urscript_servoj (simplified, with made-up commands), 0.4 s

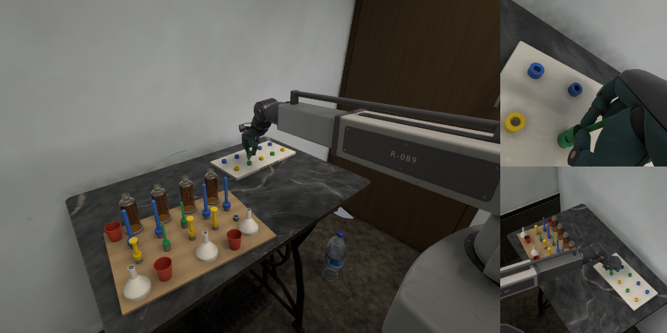R joints -6 85 190 -6 -52 10, 814 86 62, -5 -1 -100, 100 -2 -5, 0, tips 18 38 104, 20 54 103, 7 32 73, -8 29 67, -17 31 59. Torso joints 561. Base. Camera 14 493 499, 78 -40 -48, -45 -89 1
servoj([-0.1116, 1.4918, 0.190, -0.1018, -0.9070, 0.1671])
rq_move(255)
set_thumb([0.018, 0.038, 0.104])
set_index([0.020, 0.054, 0.103])
set_middle([0.007, 0.032, 0.073])
set_ring([-0.008, 0.029, 0.067])
set_little([-0.017, 0.031, 0.059])
set_torso([0.561])
set_base([0.000, 0.000, 0.0000])

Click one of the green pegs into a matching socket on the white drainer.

servoj([-0.1049, 1.4825, 0.194, -0.0983, -0.8961, 0.1603])
set_thumb([0.018, 0.041, 0.102])
set_index([0.020, 0.051, 0.101])
set_ring([-0.008, 0.029, 0.065])
set_little([-0.016, 0.031, 0.060])
set_base([0.000, 0.000, 0.0002])
